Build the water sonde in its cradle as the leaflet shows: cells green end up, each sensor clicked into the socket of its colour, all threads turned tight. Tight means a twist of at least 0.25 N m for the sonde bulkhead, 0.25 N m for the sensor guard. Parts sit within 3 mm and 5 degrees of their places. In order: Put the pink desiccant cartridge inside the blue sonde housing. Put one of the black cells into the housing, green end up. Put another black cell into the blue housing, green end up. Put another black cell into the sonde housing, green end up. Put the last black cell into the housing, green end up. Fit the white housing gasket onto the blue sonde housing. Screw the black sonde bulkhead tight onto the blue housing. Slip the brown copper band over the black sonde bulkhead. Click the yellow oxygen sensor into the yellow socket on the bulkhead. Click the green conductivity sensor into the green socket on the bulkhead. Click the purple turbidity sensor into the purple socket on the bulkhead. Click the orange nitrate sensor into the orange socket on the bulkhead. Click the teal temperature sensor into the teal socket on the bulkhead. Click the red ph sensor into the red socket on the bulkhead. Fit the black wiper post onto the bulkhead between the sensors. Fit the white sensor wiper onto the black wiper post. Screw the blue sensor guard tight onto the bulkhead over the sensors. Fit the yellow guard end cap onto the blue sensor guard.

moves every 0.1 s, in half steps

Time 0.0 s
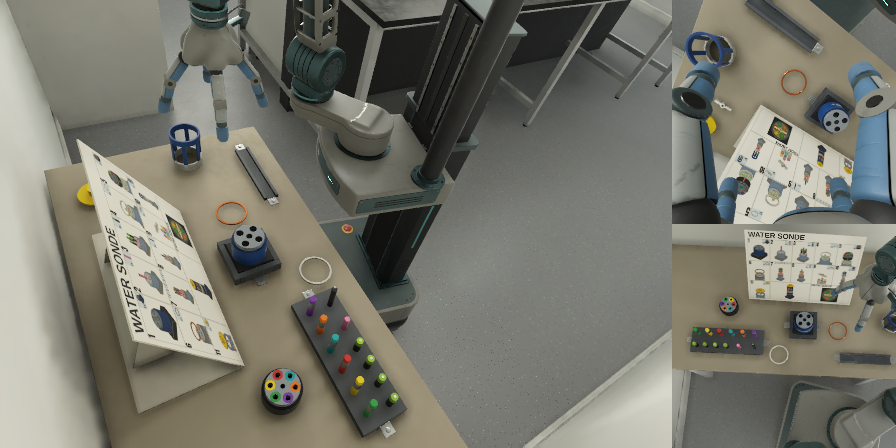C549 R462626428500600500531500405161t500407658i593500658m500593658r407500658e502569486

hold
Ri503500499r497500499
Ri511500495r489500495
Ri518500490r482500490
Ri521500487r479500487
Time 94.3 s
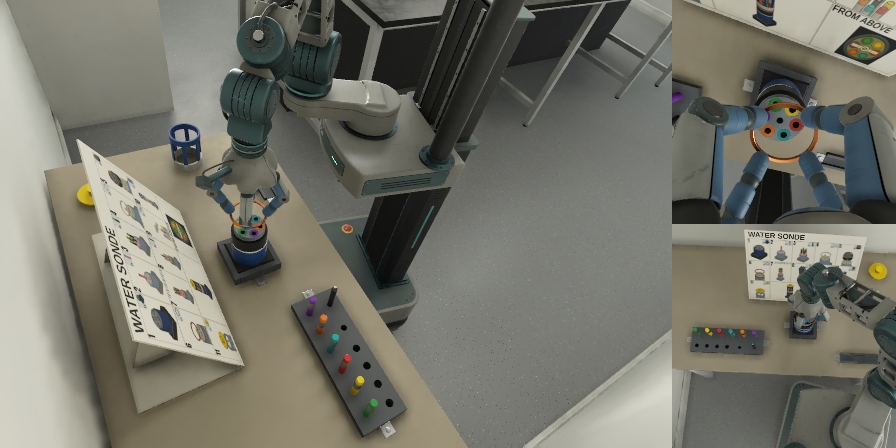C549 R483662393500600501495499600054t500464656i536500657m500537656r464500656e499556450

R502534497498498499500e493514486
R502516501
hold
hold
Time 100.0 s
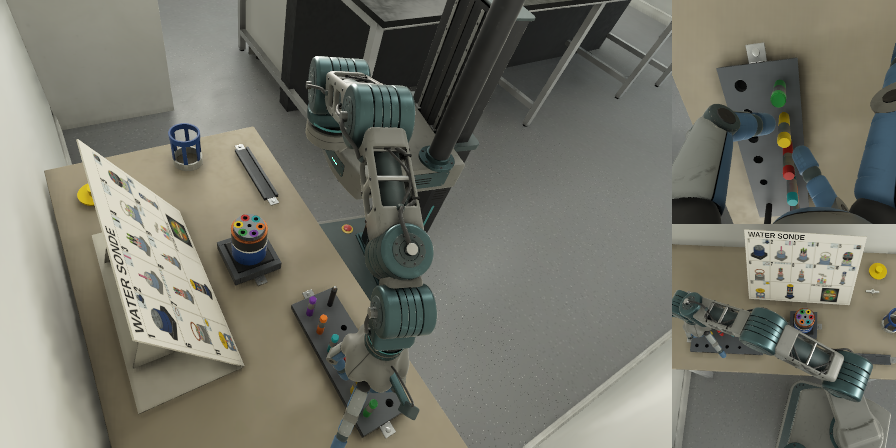C549 R542683319500600500407500537033t500475657i624500638m500526657r376500638e531592385

Rt500505500m500496500
Rt500505500m500496500
Rt500505500m500496500
Rt500505500m500496500
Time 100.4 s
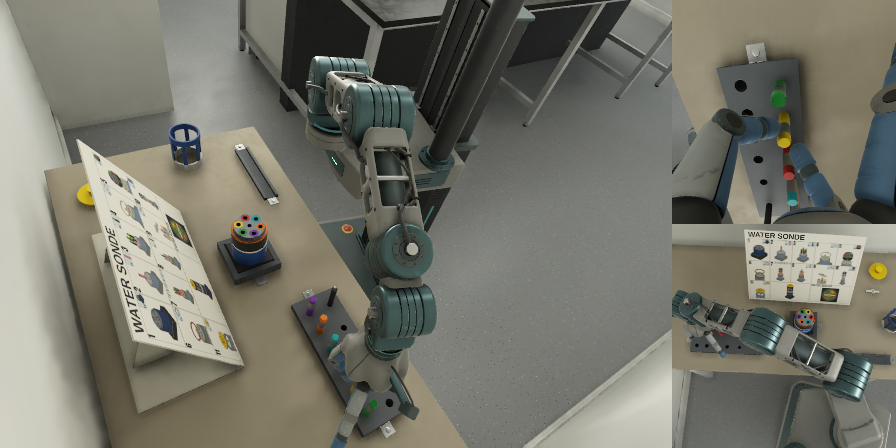C549 R542683319500600500407500537021t500482657i624500638m500521657r376500638e531592385

Rt500505500m500496500
Rt500505500m500496500
Rt500505500m500496500
Rt500505500m500496500
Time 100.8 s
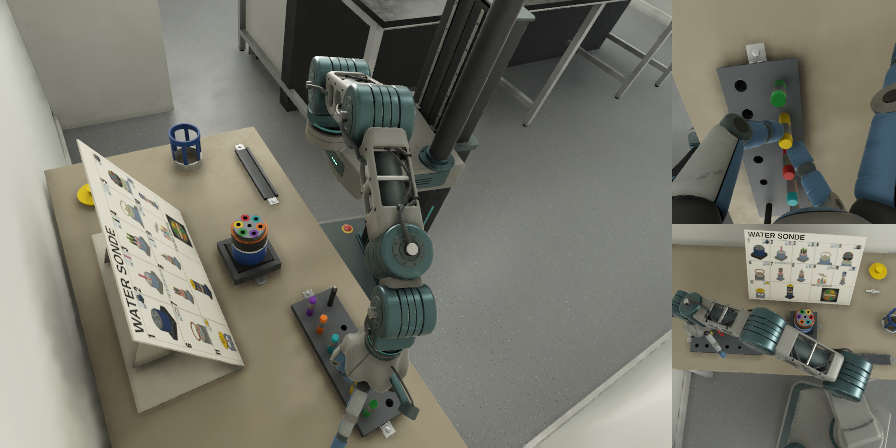C549 R542683319500600500407500537013t500486658i624500638m500518657r376500638e531592385

Rt500502499m500497499
Rt500509494i498500502m500486492r502500502
R500500500t500515490i495500505m500475484r505500505
R500498500t500518488i493500506m500471481r507500506
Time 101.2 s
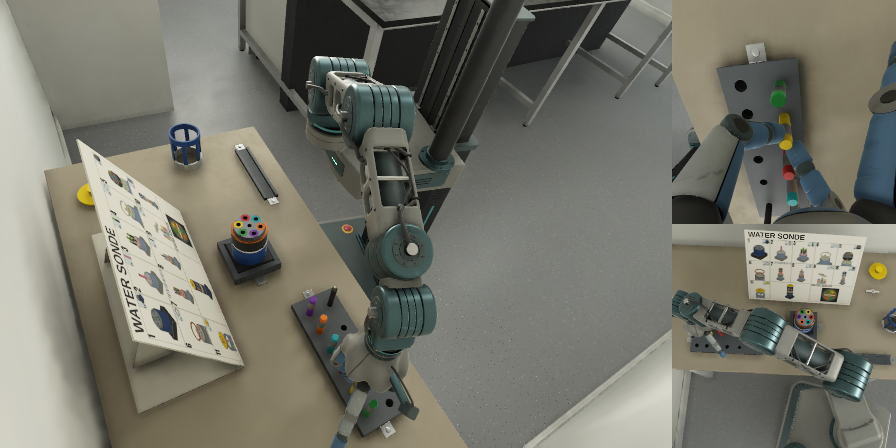C549 R542683319500600501407500537009t500489656i622500640m500516657r378500640e531592385

R500472500i492500506m500473482r507500506
R500442500t500517490i493500506r507500506
R491418511500498500500i493500505r507500505
R479408525500494500500i493500505r506500504
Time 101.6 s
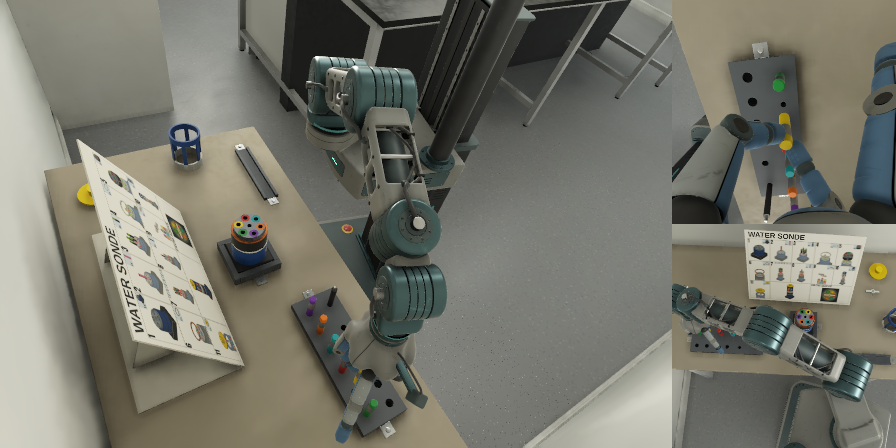C549 R540670321500600500407500536008t500489656i613500648m500516656r387500648e530586388

R457410548500492500500i493500505r505500503
R436422573501488498500i493500504r506500504e447442575
R422436590503486499500r507500504
R415448598503486499500i499500501r507500504
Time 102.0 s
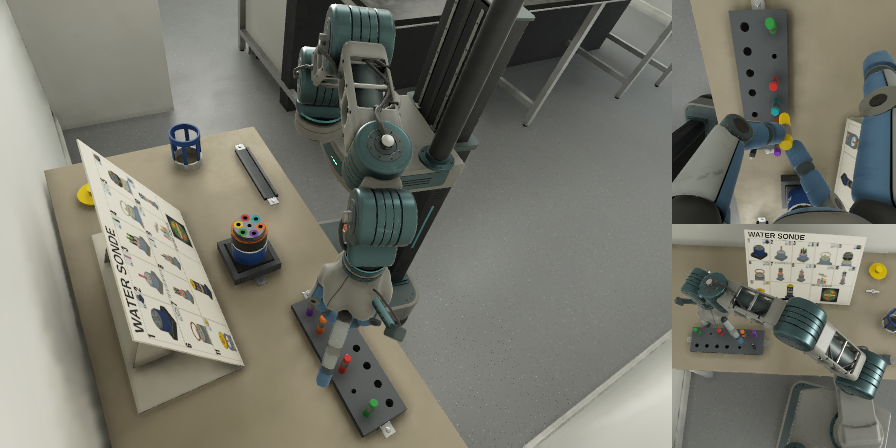C549 R528656334500600500404500528008t500489656i606500652m500516656r393500651e520573404

R415458598502486501500i496500502
R413464601500484500500m500473482r504500502
R412470603503484499500i499500500r504500502
R412476603503484499500i498500501r504500502
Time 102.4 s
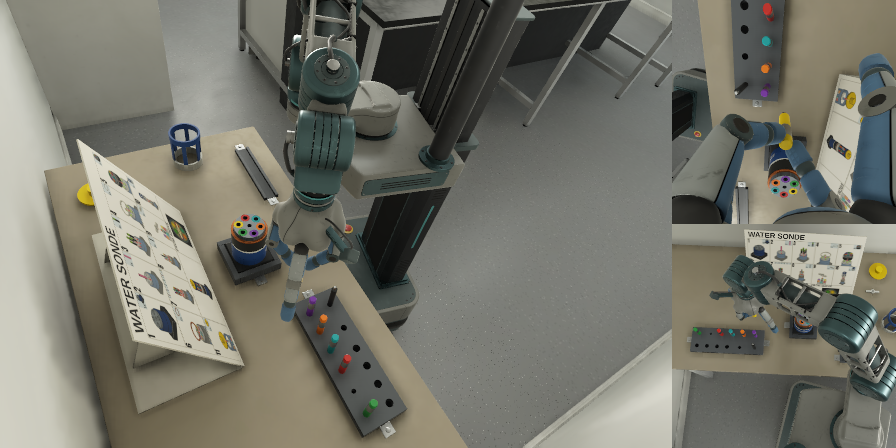C549 R507647358500600500401500516008t500489656i603500653m500516656r399500654e510563425

R410482601503484499500i497500501
R411484604503484499500
R412490603502486501500r502500501
R414500599502486501500i497500501
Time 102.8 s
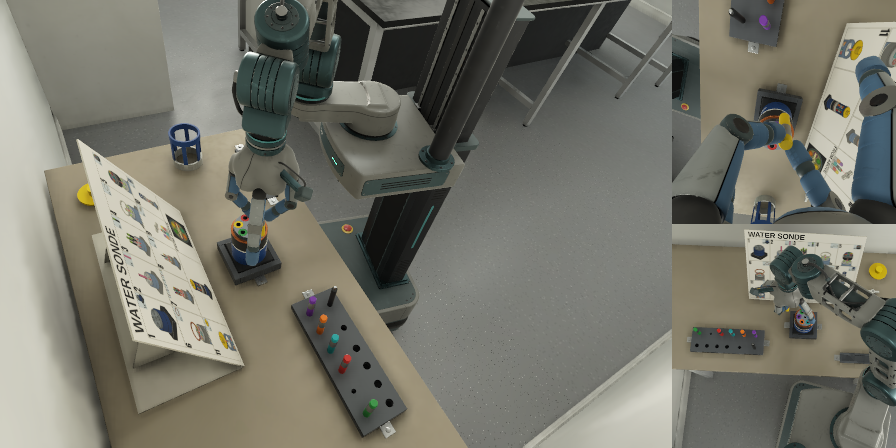C549 R490644377500600500400500505008t500489656i600500655m500516656r401500655e502557445

R426512585503490499500
R442522567501492498500
R465534539
R487540516
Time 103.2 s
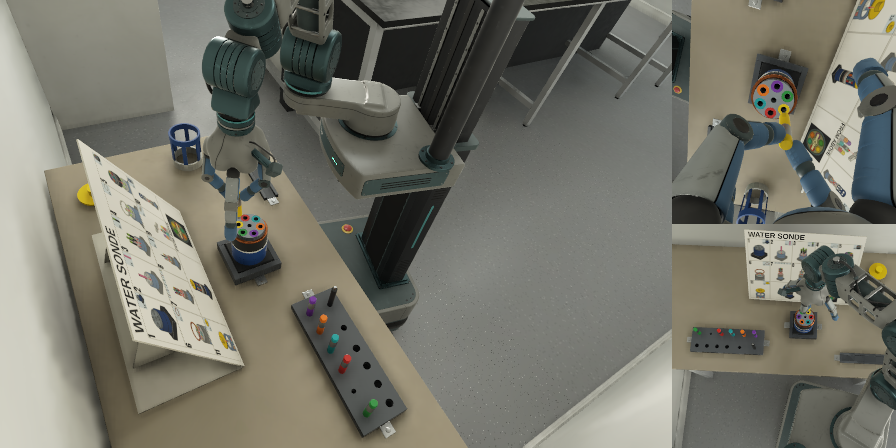C549 R477650392501600500400501499008t500489656i597500656m500516656r402500656e499556455

R498530503502500501500
R500512500
hold
hold
hold
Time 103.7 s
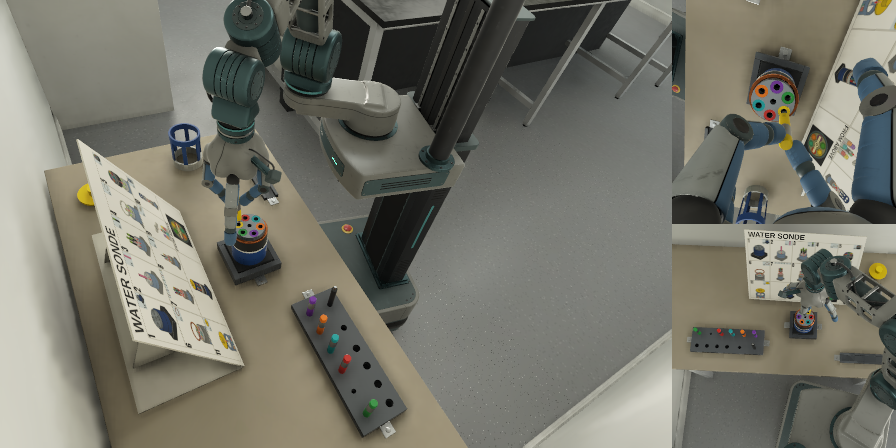C549 R477653392500600501400500499008t500489656i597500656m500516656r402500656e498556453

R500504500
R499508502
R501512503
R501512503
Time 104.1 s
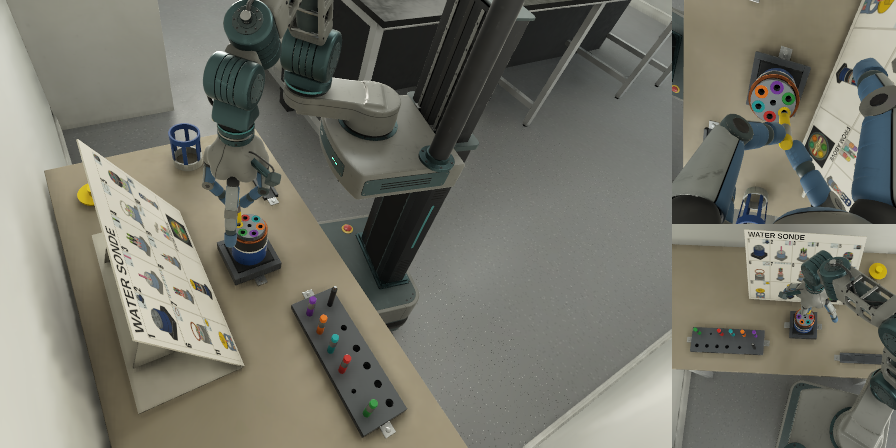C549 R477655393500600501400500499008t500489656i597500656m500516656r402500656e498557453

R500510500
R500510500
R503510499
R504510501
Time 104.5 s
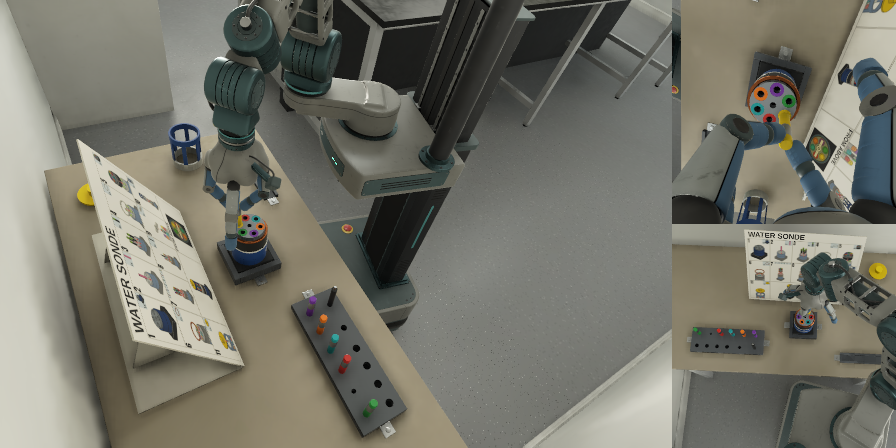C549 R478657392500600501400500499008t500489656i597500656m500516656r402500656e498557452

R504506501
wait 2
Rt500519488m500469479
R500500500t500525483m500461469
R500502500t500526481m500460467
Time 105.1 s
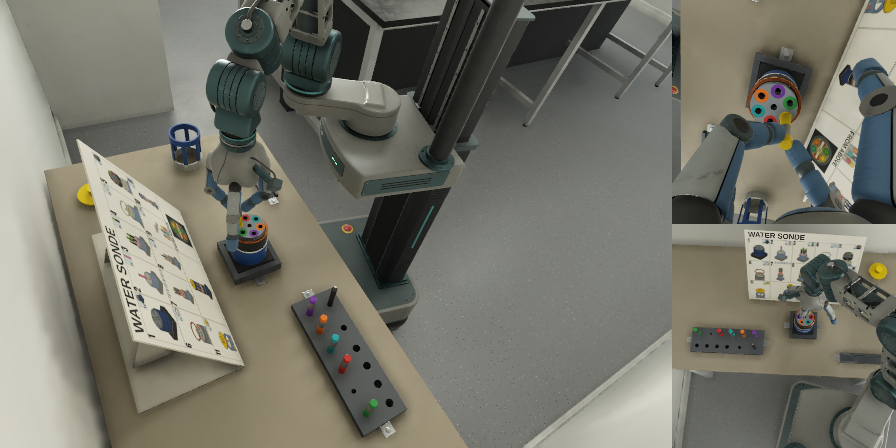C549 R478657392500600501400500499007t500489656i597500656m500515656r402500656e498557452

R500506500
R500510500
R500514500t500525482
R500518500
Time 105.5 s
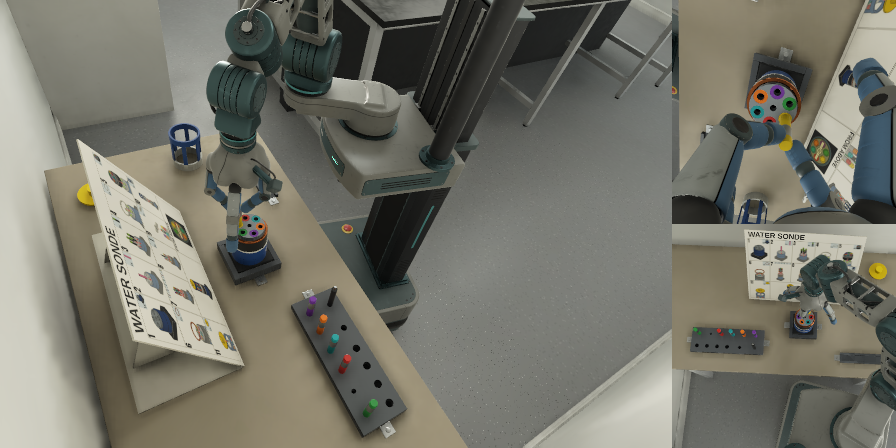C549 R478658392500600500400500499007t500489655i597500656m500515656r402500656e498557451

R500520500
R500524500t500527481m500461469
R502526501
hold
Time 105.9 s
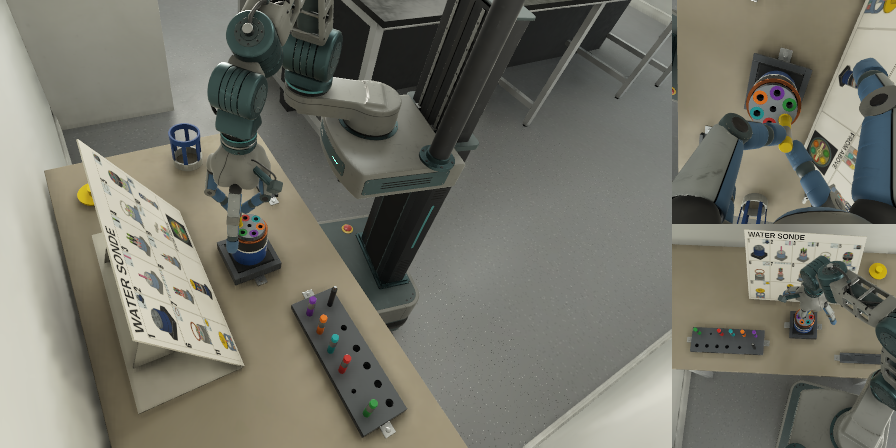C549 R478659392499600500400499499007t500490655i597500656m500515656r402500656e498557451

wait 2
R499512502t500514492m500478487
R499504502501498498500t500499500m500499500
R500502500t500498500m500502500
R500500500t500496500m500504500
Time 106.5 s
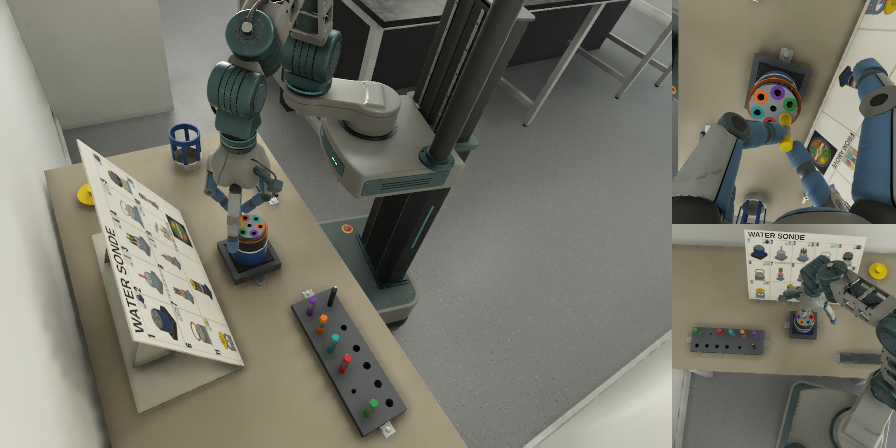C549 R478658392500600500400500498011t500488655i597500656m500517656r402500656e498557452

R500478500
R502452497t500496500i502500499r498500499
R513448484t500496501i508500496r492500496
R530462465t500495502i514500492m500501501r485500491
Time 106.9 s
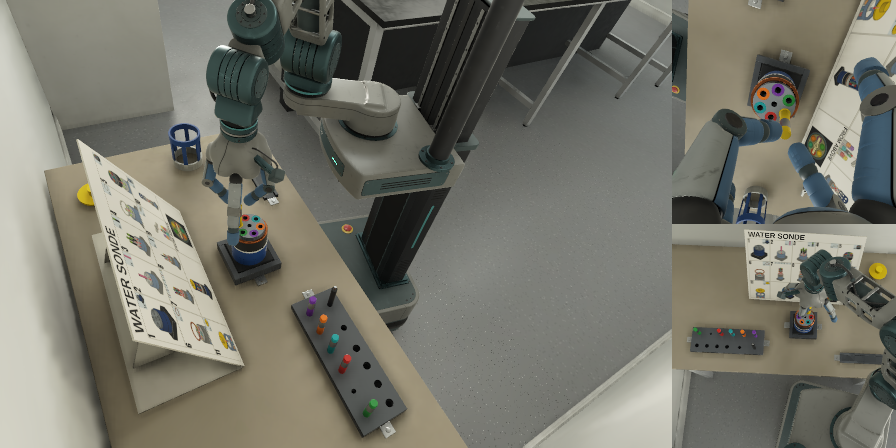C549 R479651391500600500400500498018t500483655i599500655m500520656r400500655e499556454

R554482432t500495502i515500491m500502501r482500488e511508457
R574498408i517500489r483500488e514518430
R583510399500498500500t500497501i514500490m500502501r488500491
R586518396i511500492r492500494
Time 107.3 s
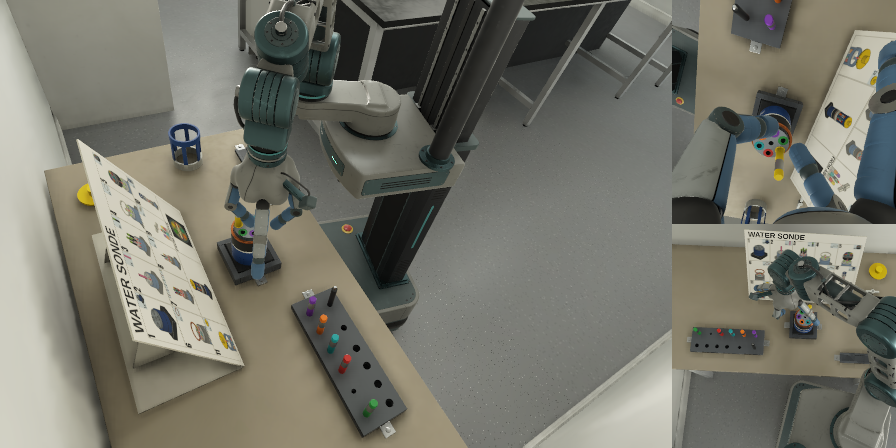C549 R494649374500600501400500497024t500479657i618500643m500521657r381500643e503559440

R586522396500498500500r495500496
R585524395i503500497
R585528395
R584532397497498501500r499500499
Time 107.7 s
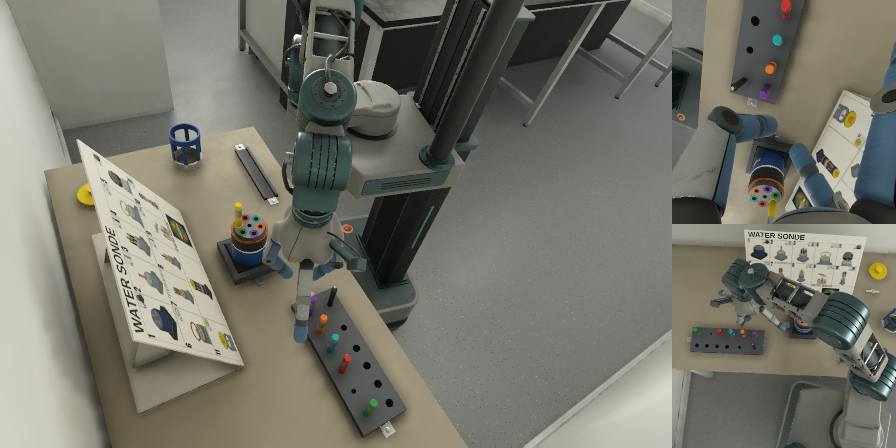C549 R510653354500600501400500497026t500478657i623500639m500522657r377500639e511566418

R583534399
R583536399
R583540399498498499500
R581544400e556572410
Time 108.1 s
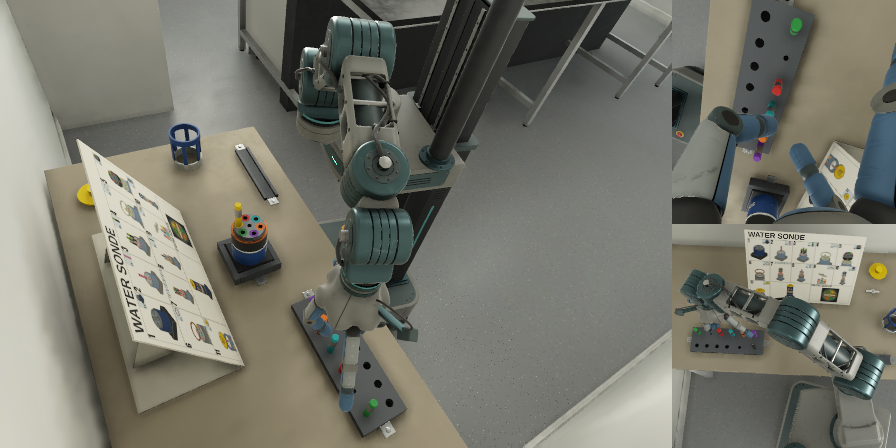C549 R529661332500600501400500496026t500478658i624500638m500522657r376500638e523577397

R575550406497498501500e559578417
R567552415497498501500
R550556437
R529558462
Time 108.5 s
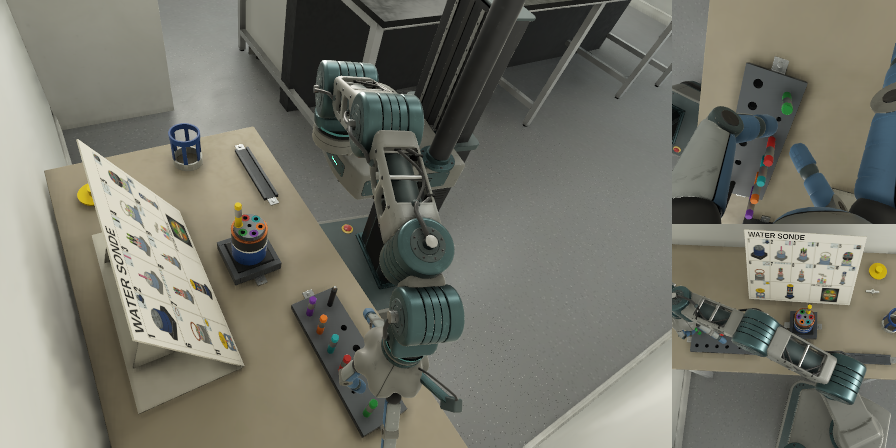C549 R546673312500600502400500494026t500478658i624500638m500522657r376500638e535594381

R509556482
R502550494
R498530499
R499510502
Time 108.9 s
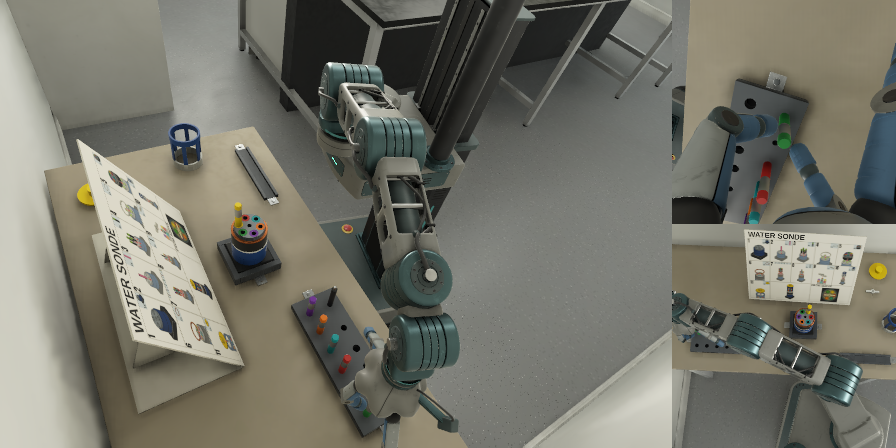C549 R547683309500600501400500494026t500478658i624500638m500522657r376500638e537600378

hold
hold
R500498500
R499496502
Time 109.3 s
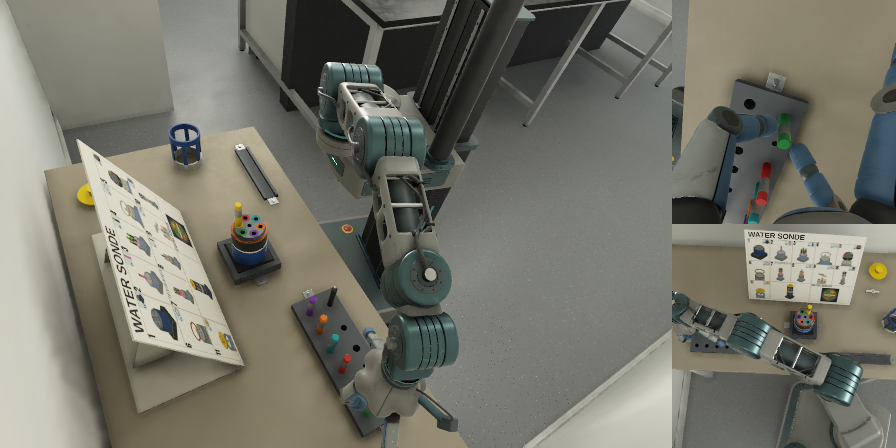C549 R547683309500600500400500494026t500478658i624500638m500522657r376500638e537600378

R499496502
hold
hold
Rt500505500m500495500
hold
